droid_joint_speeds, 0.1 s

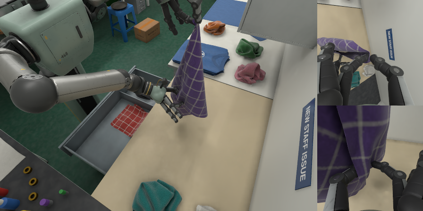R joints 104 15 -122 106 -23 -54 -131, 668 64 981, 86 33 -39, 37 -93 1, 10, tips 0 -17 143, 23 100 131, 0 10 142, -23 98 134. L joints 153 -5 -134 67 -70 33 -40, 674 81 1345, 63 22 -74, 77 -26 58, 0, tips 0 8 146, 23 -81 144, 0 -8 148, -23 -78 145. Torso joints 692. Base. Camera 835 -377 1592, -32 49 -81, 86 50 -4

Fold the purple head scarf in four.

[-0.01, 0.01, 0.04, 0.07, -0.07, -0.06, 0.04, 1.00, 0.000, 0.000, 0.000, 0.000, -0.025, 0.024, 0.000, 0.008, 0.019, 0.000, -0.020, 0.009, 0.00, 0.00, 0.00, 0.00, 0.00, 0.00, 0.00, 1.00, 0.000, 0.000, 0.000, 0.000, 0.000, 0.000, 0.000, 0.000, 0.000, 0.000, 0.000, 0.000, 0.000, 0.000, 0.000, 0.00]
